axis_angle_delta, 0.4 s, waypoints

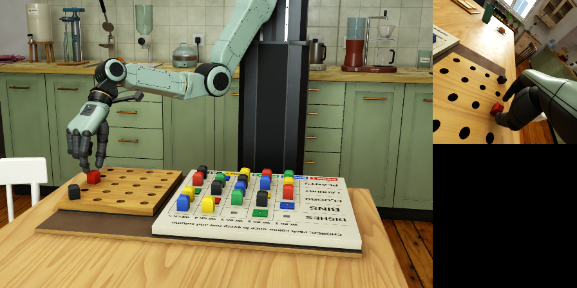R 633 -373 86, 2 0 -100, 99 -16 2, 18, tips 19 30 149, 20 83 150, 8 52 90, -13 48 79. Camera 1775 248 463, -94 -23 -25, -24 97 1

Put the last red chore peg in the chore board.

position: 0.0 0.0 -2.8; gripper: 1.8; thumb: 0.0 0.0 0.0; index: 0.0 0.0 0.0; middle: 0.0 0.0 0.0; ring: 0.0 0.0 0.0
